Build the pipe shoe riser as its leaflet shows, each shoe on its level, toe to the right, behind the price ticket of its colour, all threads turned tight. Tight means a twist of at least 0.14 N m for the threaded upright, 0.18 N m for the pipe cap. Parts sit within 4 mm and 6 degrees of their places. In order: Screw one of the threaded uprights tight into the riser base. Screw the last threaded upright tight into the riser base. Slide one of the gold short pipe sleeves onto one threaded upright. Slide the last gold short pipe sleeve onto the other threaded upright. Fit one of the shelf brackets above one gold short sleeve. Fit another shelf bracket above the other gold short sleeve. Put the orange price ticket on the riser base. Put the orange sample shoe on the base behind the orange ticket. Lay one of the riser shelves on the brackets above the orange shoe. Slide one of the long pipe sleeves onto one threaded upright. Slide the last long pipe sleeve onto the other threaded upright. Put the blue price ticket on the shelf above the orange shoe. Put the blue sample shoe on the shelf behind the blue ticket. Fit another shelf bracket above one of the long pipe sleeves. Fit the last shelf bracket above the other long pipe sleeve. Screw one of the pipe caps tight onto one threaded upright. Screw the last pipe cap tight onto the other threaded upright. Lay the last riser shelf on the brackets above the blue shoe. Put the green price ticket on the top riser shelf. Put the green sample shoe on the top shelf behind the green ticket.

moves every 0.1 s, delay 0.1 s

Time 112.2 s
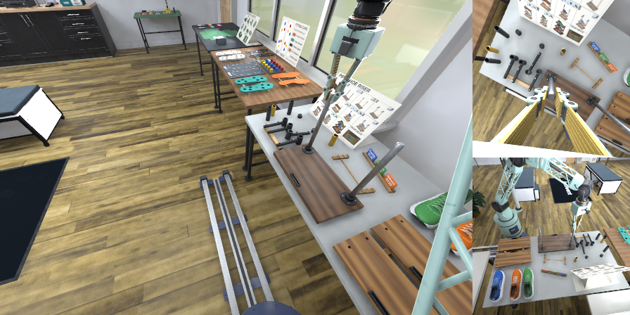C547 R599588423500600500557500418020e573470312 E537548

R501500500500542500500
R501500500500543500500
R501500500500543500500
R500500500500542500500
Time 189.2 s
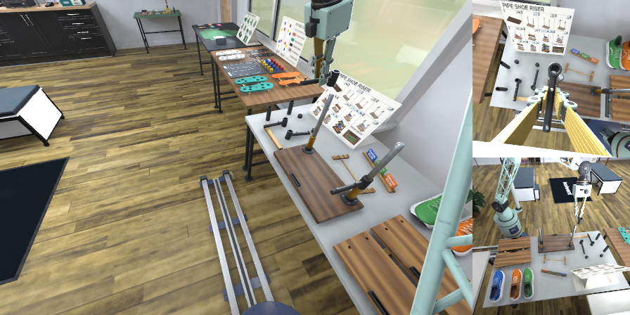C547 R583570424529595510531500405018e553460301 E537548

R504509488
R501510495499501499500
R500510499
R499510500
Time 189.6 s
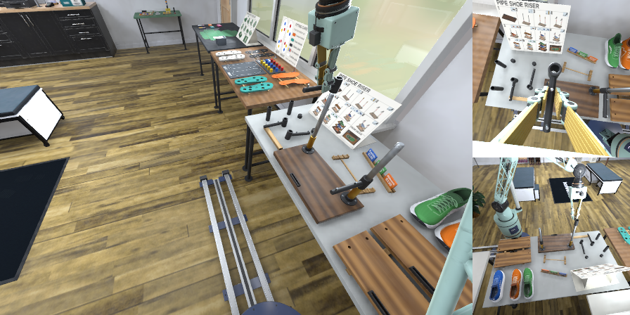C547 R584574418529595510531501405018e554457297 E537548

R500514500
R500520500
R500530500
R500537500
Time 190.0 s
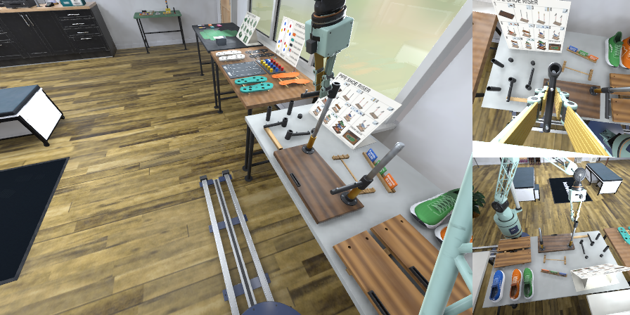C547 R584580418530595509531500405018e554459300 E537548

R500542500
R500543500
R500544500
R501543500
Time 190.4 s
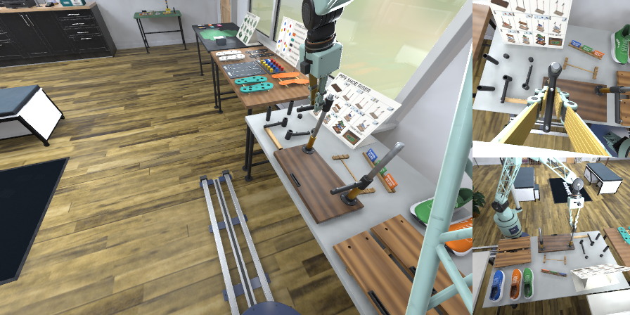C547 R584597418530595509530499405018e554463306 E537548

R501542500
R501543500
R501543500
R501541500
